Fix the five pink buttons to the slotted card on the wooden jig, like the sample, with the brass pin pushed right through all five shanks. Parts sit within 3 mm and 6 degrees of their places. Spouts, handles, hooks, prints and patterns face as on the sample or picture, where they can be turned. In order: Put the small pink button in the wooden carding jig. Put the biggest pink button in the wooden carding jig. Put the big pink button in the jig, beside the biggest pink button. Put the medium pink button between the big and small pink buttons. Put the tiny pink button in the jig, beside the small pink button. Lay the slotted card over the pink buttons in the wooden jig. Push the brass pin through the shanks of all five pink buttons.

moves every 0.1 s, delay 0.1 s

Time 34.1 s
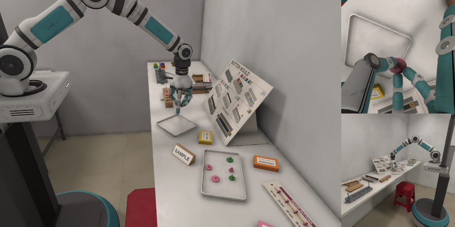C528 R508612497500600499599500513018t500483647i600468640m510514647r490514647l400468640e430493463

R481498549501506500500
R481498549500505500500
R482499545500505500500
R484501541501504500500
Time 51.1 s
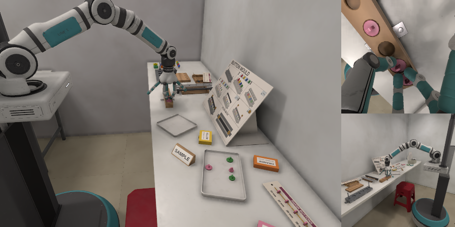C528 R493624543500600500522500402021t500481646i612464629m511515646r489515647l388464630e425508487

R499493499
R499487498t500501500
R501483493t500501500
R503483486
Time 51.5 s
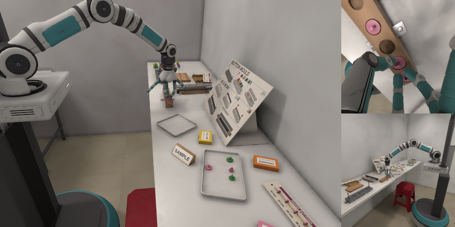C528 R493621542500600500522500402022t500481646i613464629m511515647r489515647l387463629e425507487

R506485475
R509487464500499500500
R512490454
R513493449500499500500
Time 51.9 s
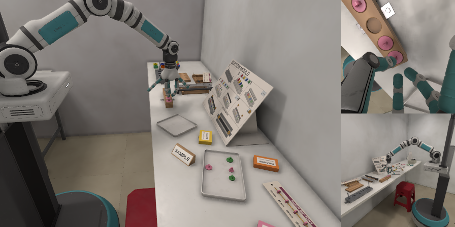C528 R497615528500600500523500403021t500482646i613464629m511515647r489515647l387463629e425498479

R514497446500498500500
R514498445
R514499445499498500500
R514499445499497500500
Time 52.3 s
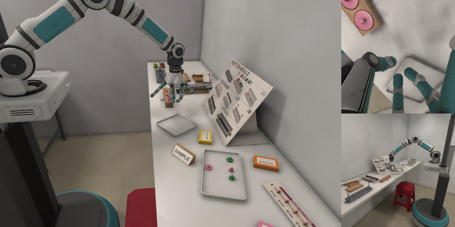C528 R502614508500600500525500403021t500482646i613464629m511515647r489515647l387463629e427494470

R514499445500497500500
R514499445500498500500
R515499445500498500500
R515498445500498500500
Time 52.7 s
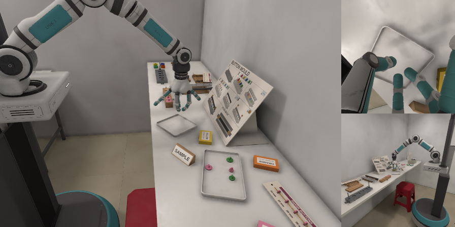C528 R510615481500600500529500404021t500482646i613464629m511515647r489515647l387463629e431492457

R514499445499497500500
R514499445499497500500
R514499445500498500500
R514499445500498499500
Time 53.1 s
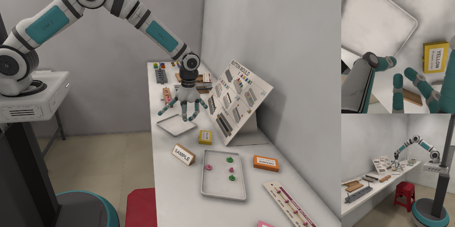C528 R516614458499600500533500405021t500482646i613464629m511515647r489515647l387463629e434493446

R514499445500498499500
R514499446500498500500
R514499446499498500500
R514500445499498500500
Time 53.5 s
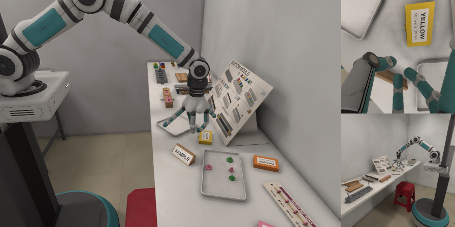C528 R522614438500600501535501406021t500482646i613464629m511515647r489515647l387463629e436495438

R514501445500498500500
R514502447
R513503451500499499500
R511506457499499499500
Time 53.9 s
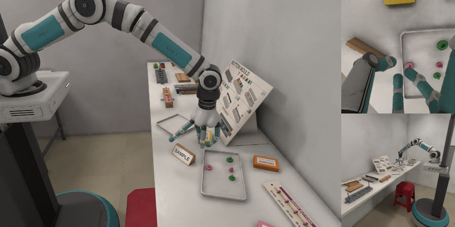C528 R528615415499600501538501407021t500482646i613464629m511515647r489515647l387463629e439501427

R508510468499499500500
R505512480
R502508490
hold
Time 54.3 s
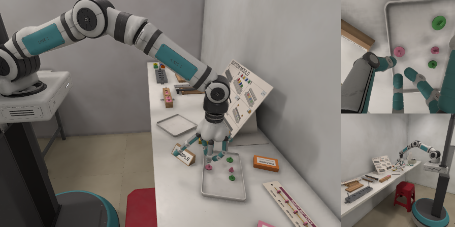C528 R531620402499600500539500408021t500482646i613464629m511515647r489515647l387463629e443510420

hold
hold
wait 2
R499499501
hold
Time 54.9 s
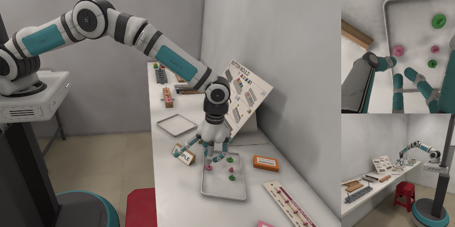C528 R531620402500600500539500408021t500482646i613464629m511515647r489515647l387463629e443510420

hold
hold
R501507504m499499500
R503516507
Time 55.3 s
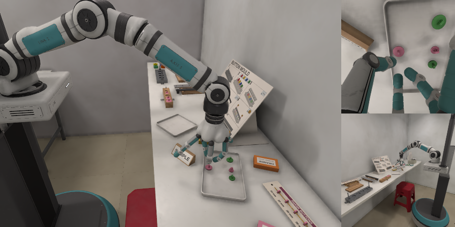C528 R531620402500600500539500408021t500482646i613464629m511515647r489515647l387463629e443510420

R502520506
R500518503500499499500
R499515500
R499512500
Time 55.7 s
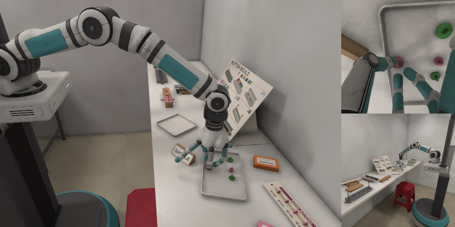C528 R532629404500600500539500408021t500482646i613464629m510514647r489515647l387463629e445515421

hold
R500501500
hold
hold
Rt500501500m499499500r501499500
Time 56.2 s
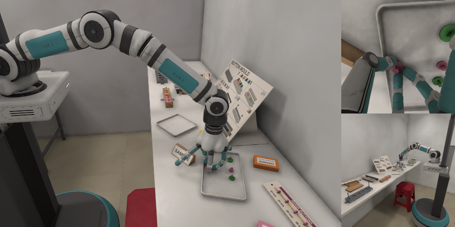C528 R533631404500600500539500408021t500482646i613464629m510514647r489515647l387463629e446517421

Rt500505500m497496500r503496500
hold
Rt500505500m497496500r503496500
Rt500505500m497496500r503495500
Rt500501500m497496500r503495500
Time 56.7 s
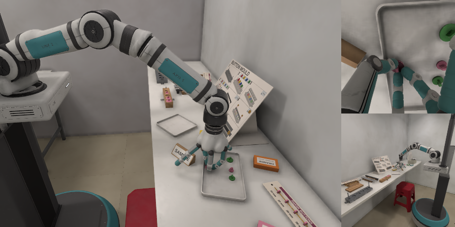C528 R533631404500600500539500408011t500487647i613464629m508510647r492511647l387463629e446517421

Rt500499499m496495499r501499499
Rt500504498m498497498r503497497l501500501
Rt500506498i496501504m498497497r503496497l503501503
R498500500i494502505l504502504
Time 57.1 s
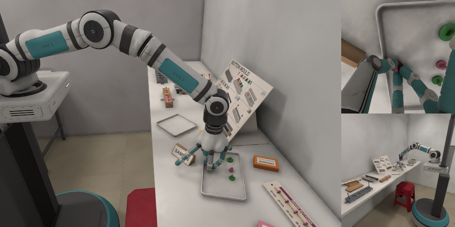C528 R533631404500600500539500408010t500486647i612464630m507509647r492511647l388463630e446517421

Ri494502505l504502504
Ri496501503l504501503
Ri495501504
R499500500
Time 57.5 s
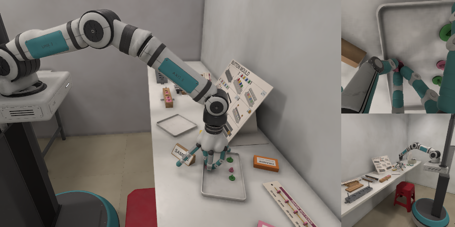C528 R532631404500600500539500408010t500487648i606465635m507509647r492511648l393465634e445517421

R499499500i496501503l504501503
R499496500i498501501l505502504
R499493500
R500490500
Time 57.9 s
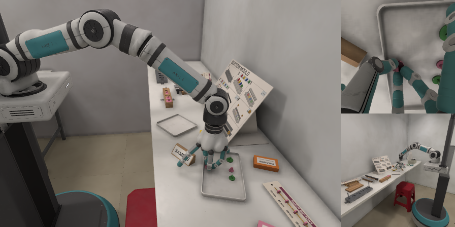C528 R532630404500600500539500408006t500489647i602467638m506508646r493509647l397466637e445517421

R499488501
R498484503500499500500m498499499
R497480506500497500500t500501501i511496491m498500501r503499500l489496491
R495476516500495500500t500502501m497498501r504497501
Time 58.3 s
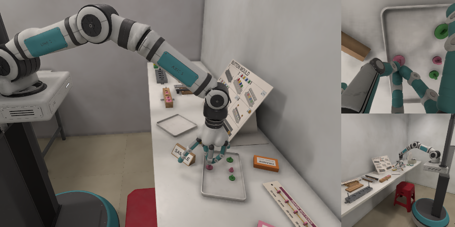C528 R532624406500600500541500409002t500492646i604466636m506506646r493507647l396466637e444512422

R492475527500493500500t500503501i509497493m496497503r504496502
R489479539500490500500t500501500m495496502r505495501l497499497
R486484547500488500500t500504498i498501502m495496496r505495496l501500501
R489491538500491501500t500505497i496502504m495496495r506495495l503501503
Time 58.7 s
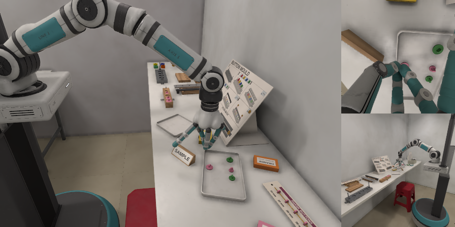C528 R528615421501600500553499415000t500493647i613463629m506504650r494505650l388463630e440501429

R495496517t500505498i496502504l504502504
Ri496501504l504502503
Rl503501502
R499499495500501500500t500502499i499500501r504496497
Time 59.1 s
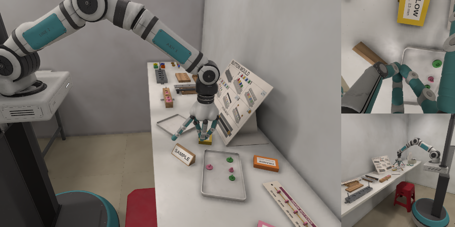C528 R527614426500600500556500417000t500495646i608465634m507506649r494506649l393465634e439500431

R501500487500503500500t500497500i502500498m498501498r501500498l497499498
R503502477500506500500t500490501i504499496m502506499r497506499l495498496
R505505469500511500500t500488502m505511501r497507498l495498496
R505505465500514499500t500492500i507498493m504508500
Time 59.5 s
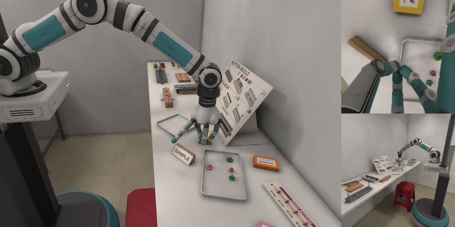C528 R528615419499600500551500414007t500489647i607465634m507508647r492509648l389464631e440502429

R505506464501515499500m502503499
R504507468501513500500
R503509476500509500500i504498496
R502507485499505499500
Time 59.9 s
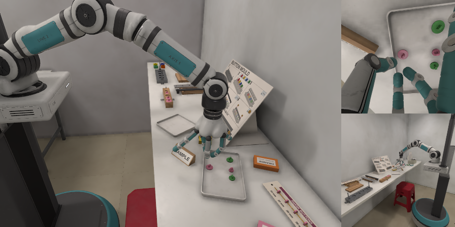C528 R530618405500600501532501405017t500484646i610465632m510513647r491513647l388463630e442507422

R500503493i504499496
R499500499500501500500
hold
Ri502499498
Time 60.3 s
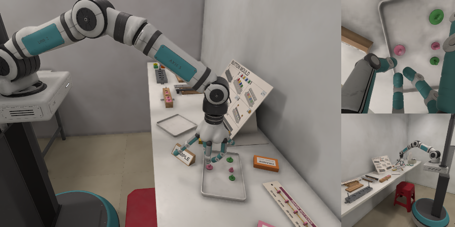C528 R531620402500600500529500404017t500484646i611464631m510513647r490513647l388464630e442510420

R501503502500497500500
R504510506500491500500i503499497
R505516508500488500500
R503518505500492499500
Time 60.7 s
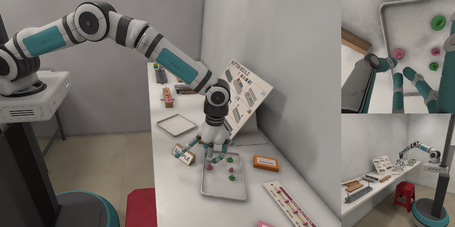C528 R533624404500600500539500408017t500484646i611464631m510513647r490513647l388464630e444513421

R500518502500496499500
R499514500
R499510500
hold
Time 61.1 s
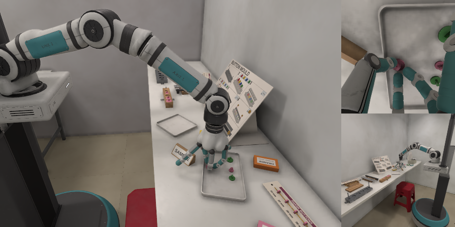C528 R533631405500600500542500409017t500484646i611464631m510513647r490513647l388464630e445517421

hold
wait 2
Rt500501500i502499498m499499500r501498500
Rt500505500m497496500r503495500
hold
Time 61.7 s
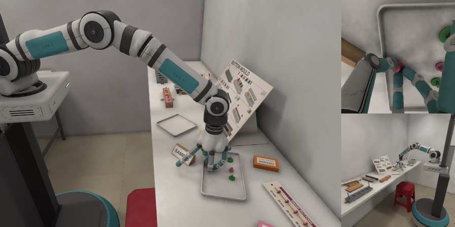C528 R533631405500600500542500409014t500485647i612464630m509512647r491512647l388464630e446517421

Rt500505500m496495499r504495499
Rt500500499m496495499r504495499
R499500500t500503498m498498498r502497498
Rt500505497i498501502m497497497r503497497l501501501
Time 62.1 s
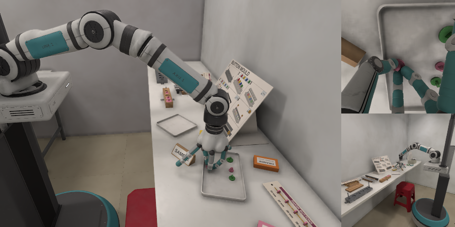C528 R533631404500600500542500409009t500486647i612464630m508509648r493509648l388464630e446517421

Ri496501503l503501503
Ri496501504l503501503
Rl502501502
Ri499500500
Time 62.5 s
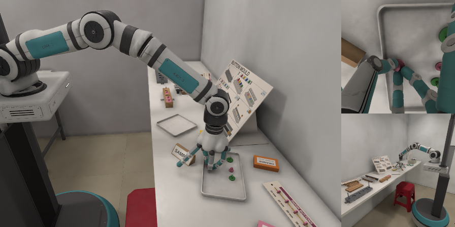C528 R533631405500600500542500409010t500486647i607465634m508510647r493510647l391465633e446517421

hold
Ri498501502l501500501
R499496500i495502503
R499492499
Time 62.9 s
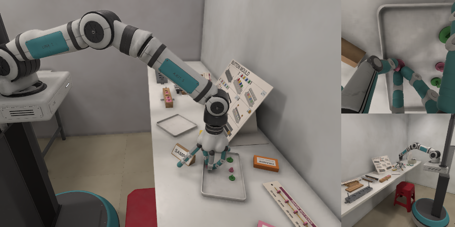C528 R533631405500600500542500409010t500486647i606465635m508510647r493510647l393465634e446517421

R500489499i498501501
R499488500i500500501
R499484503
R497480506500501500500
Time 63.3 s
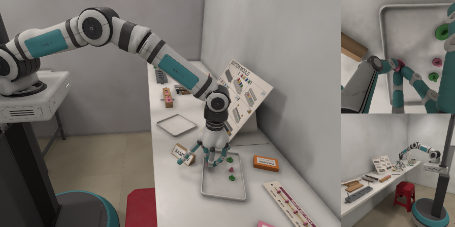C528 R533627404500600500542500409010t500486647i603467637m508510647r493510647l393465634e445515421

R495477515500502500500i502499498
R491476526500503500500
R488478538500503500500
R486483546500504500500
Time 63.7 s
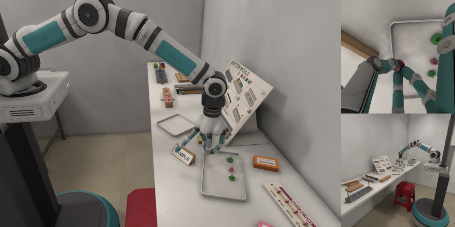C528 R530617415501600500539500408010t500486647i602467639m508510647r493510647l393465634e441504426

R484490551500505501500
R483494553500506501500
R483496553500507500500
R484496553501507500500
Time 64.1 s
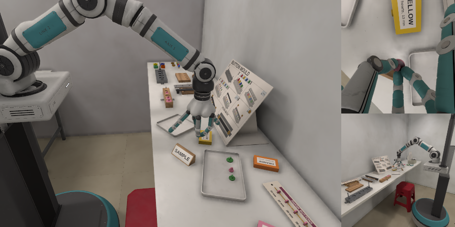C528 R524614435500600500532500405010t500486647i601467639m508510647r493510647l393465634e438498434

R484497553501507500500
R484498552500508500500
R484498552500509500500
R483498552501508500500
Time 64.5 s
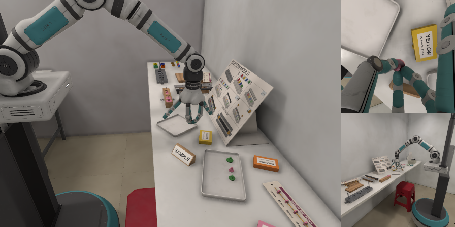C528 R518613458500600499520499402010t500486647i601467639m508510647r493510647l393465634e434493445

R483498553501508500500
R484497552500508500500
R484497552500508500500
R484497552501508500500
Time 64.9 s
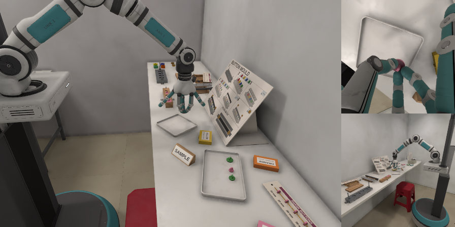C528 R511612481500600499508499400010t500486647i601467639m508510647r493510647l393465634e431491455

R484498552501508500500
R484498552501508500500
R483498552500508501500
R483497552500508500500
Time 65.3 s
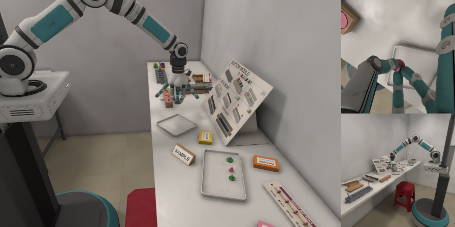C528 R504612504500600500496500400010t500486647i601467639m508510647r493510647l393465634e428492466

R484498552501507500500
R484497552501506500500
R484498551501505500500
R484499551501504500500
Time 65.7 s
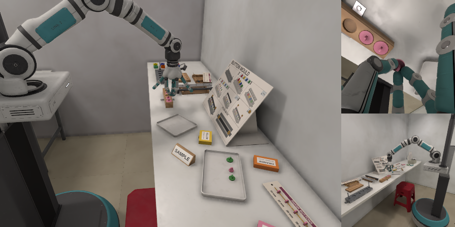C528 R497611530500600500485500401010t500486647i601467639m508510647r493510647l393465634e424497479

R485500547501503500500
R486502542500503500500
R489505532
R492507523
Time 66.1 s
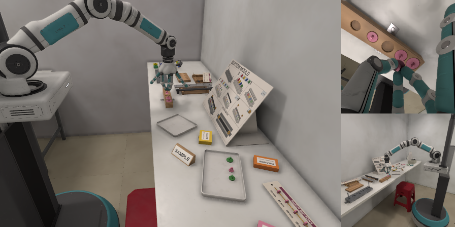C528 R491613548500600499481499402010t500486647i601467639m508510647r493510647l393465634e422505488

R496505512
hold
R499499499501501500500
hold
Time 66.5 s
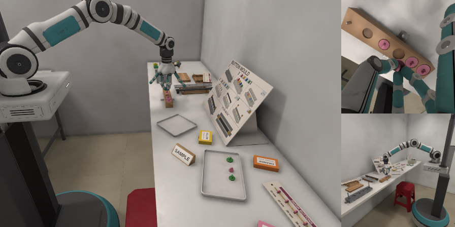C528 R490614552500600500480500402010t500486647i601467639m508510647r493510647l393465634e422507490

hold
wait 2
R500498497
hold
hold
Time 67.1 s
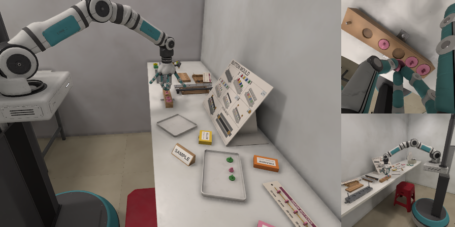C528 R491614551500600500480500402010t500486647i601467639m508510647r493510647l393465634e422507490

hold
R501507500
R502516500
R501519500
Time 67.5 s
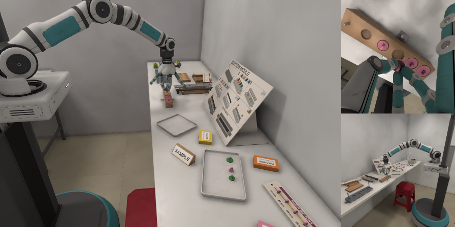C528 R491617551500600500480500402010t500486647i601467639m508510647r493510647l393465634e423507490

R501515500
R499512499
R499508498
R499504498
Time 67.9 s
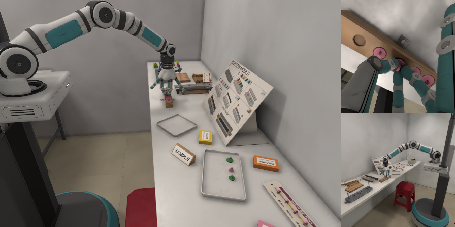C528 R492624552500600500480500402010t500486647i601467639m508510647r493510647l393465634e424513491

hold
R499500499
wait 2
Rt500503498m499498498r501499498l499500499
Rt500500499i510497492m501501499r499502499l496499497
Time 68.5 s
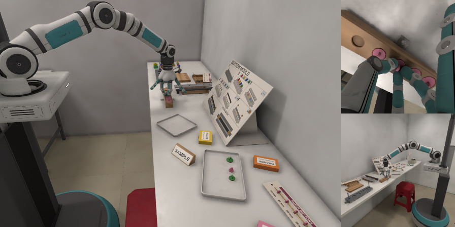C528 R492624552500600500480500402010t500486647i601467639m508510647r493509647l393465634e425513491

Rt500498500i509497493m502503500r497504500l495498495
Rt500497499m502503500l495498495
Rt500497500i504499496
Rt500497500i504499496l497499498
